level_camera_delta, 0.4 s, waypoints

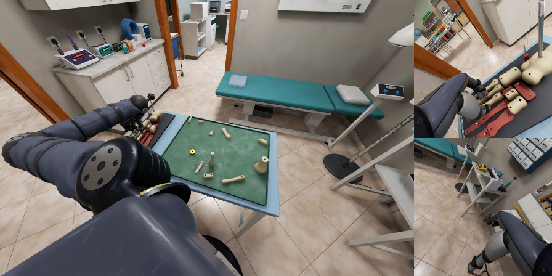R 570 307 -248, 0 100 0, 87 0 49, 96, tips 15 -12 123, 21 106 124, 4 106 125, -13 107 122, -28 104 102. L -364 515 523, 2 100 0, 94 -2 -34, 19, tips 15 -30 125, 24 -64 126, 6 -65 126, -9 -40 62, -21 -39 57. Base. Head 51 48. Camera 591, 0 74 67, 100 0 0

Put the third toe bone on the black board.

R500500500500500500500t500500500 L622472588500490501498t500500500i500500500m500502500r500500504l500500502 E500500
